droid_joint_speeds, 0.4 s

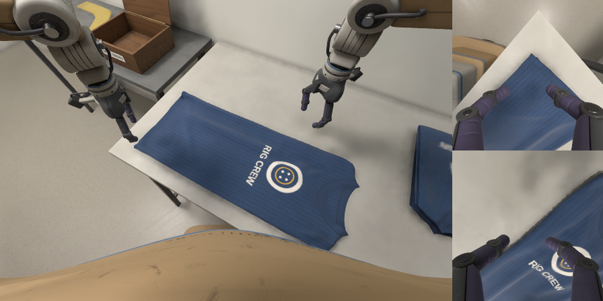R joints 108 22 -122 81 -67 19 -48, 460 -251 117, 0 0 -100, -96 -29 0, 51, tips 0 -34 146, 0 33 147. L joints 108 32 -117 98 -71 11 -8, 412 267 117, 0 0 -100, 96 28 0, 51, tips 0 35 146, 0 -33 147. Torso joints 505. Base. Head 0 60. Camera 89 1 557, 49 0 -87, 0 -100 0

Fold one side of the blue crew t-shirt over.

[-0.05, -0.23, -0.03, -0.10, 0.08, 0.02, -0.27, 0.59, 0.000, 0.000, 0.000, 0.000, 0.000, 0.000, -0.12, -0.25, 0.21, 0.32, -0.04, -0.16, 0.99, 0.59, 0.000, 0.000, 0.000, 0.000, 0.000, 0.000, -0.001, 0.000, 0.000, 0.000, 0.00, 0.00]
